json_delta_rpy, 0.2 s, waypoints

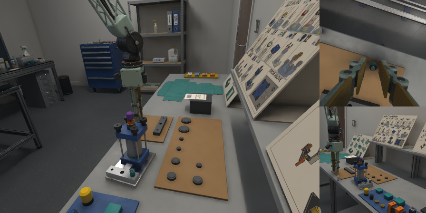R 651 425 846, 0 0 -100, 18 98 0, 31. Camera 707 -368 1248, 6 91 -42, 99 -9 -5

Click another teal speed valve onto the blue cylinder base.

{"arm": {"position": {"x": -0.1, "y": -0.4, "z": 0.6}, "grip": 0.05}}
